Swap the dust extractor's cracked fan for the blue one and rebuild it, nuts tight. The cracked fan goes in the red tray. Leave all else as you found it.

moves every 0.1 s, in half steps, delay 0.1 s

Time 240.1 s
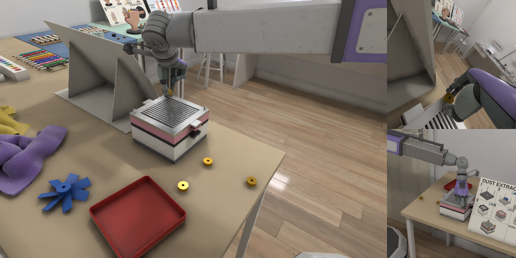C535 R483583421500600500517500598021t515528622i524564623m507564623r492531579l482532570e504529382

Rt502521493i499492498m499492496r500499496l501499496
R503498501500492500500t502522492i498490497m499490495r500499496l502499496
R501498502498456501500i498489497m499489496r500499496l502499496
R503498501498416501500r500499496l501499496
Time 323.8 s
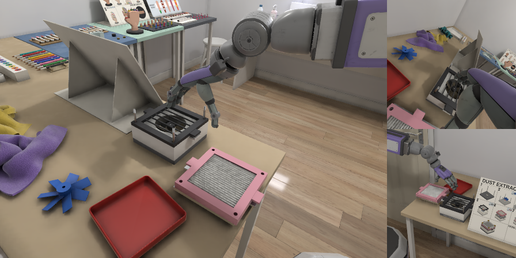C535 R501576374496599489416502554093t515479616i521614613m504615617r487615613l472611591e551521356

R488498512500398504500
R487498510500398504500
R486500508499400503500
R488504507498404501500
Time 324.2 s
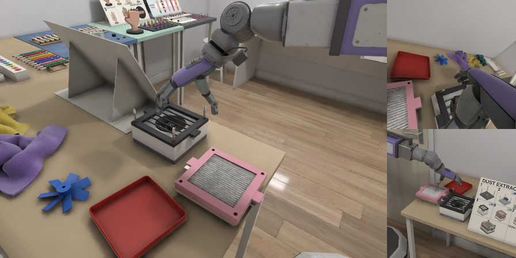C535 R498576376503599490402501483093t515479616i521614613m504615617r487615613l472611591e546522374

R491510508498418501500
R494516506497442502500
R498520504498464501500
R499518503
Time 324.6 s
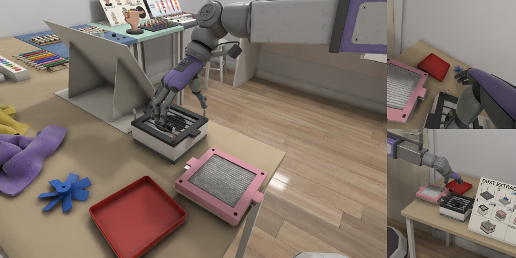C535 R496578378506600492424500435093t515479616i521614613m504615617r487615613l472611591e534524388

R500510500
hold
hold
R503498501
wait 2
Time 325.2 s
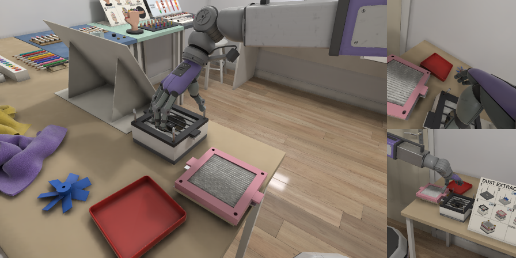C535 R496580378507599493426500433093t515479616i521614613m504615617r487615613l472611591e531527389

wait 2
R502510499
R502526499
R500542500
R501552502
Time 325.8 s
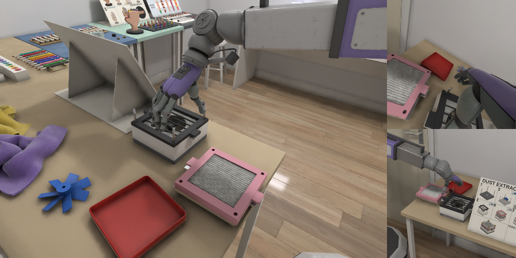C535 R496583378507599493426500433093t515479616i521614613m504615617r487615613l472611591e531529389

R503550501500502500500
R503540501
R502524499
R502512499
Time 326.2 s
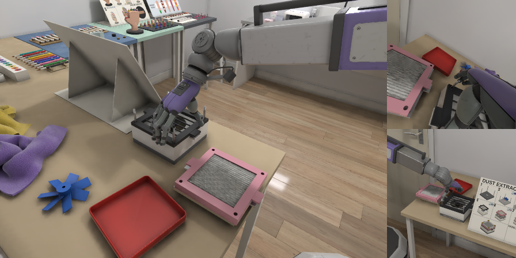C535 R496593378507599492425500434093t515479616i521614613m504615617r487615613l472611591e531538389

R502504499
Rt500501500
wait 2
Rt499503502i500497502m500497502r500497502l500497503
Rt499505503i500495503m500496503r500495503l500495504
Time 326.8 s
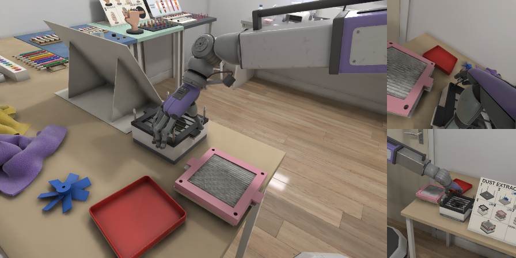C535 R496595378507599492425500434093t516480616i521614613m504615617r487615613l472611591e531539389

Rm500496503r500495503
Ri500496503m500496503r500495503l500495503
Ri500496503m500495503r500496503l500495503
Ri500495503m500495503r500496503l500496503
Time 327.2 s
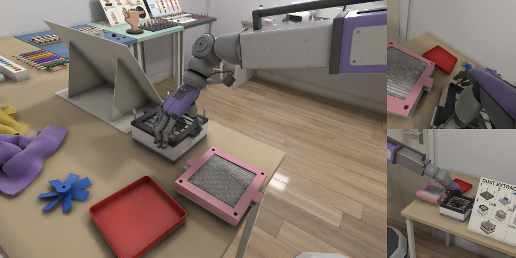C535 R496595378507599492425500434093t515484619i521609616m504610620r487610617l472605596e531539389

Rt500503501i500493503m500494502r500494502l500497503
Rt500504502i500498501m500494501r500493501
Rt500505502m500495500l500497502
Rt499500500m500495500r500501500
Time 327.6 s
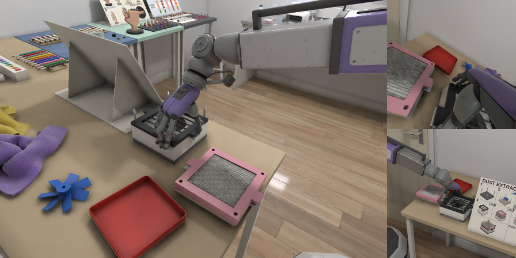C535 R496595377507599492425500434093t516485620i521604619m504604623r488604620l472601599e531539389

Rm500495500l500497502
Rm500495500l500497502
Rm500495500l500496502
Rt500511502i500494502m500498500l500498501
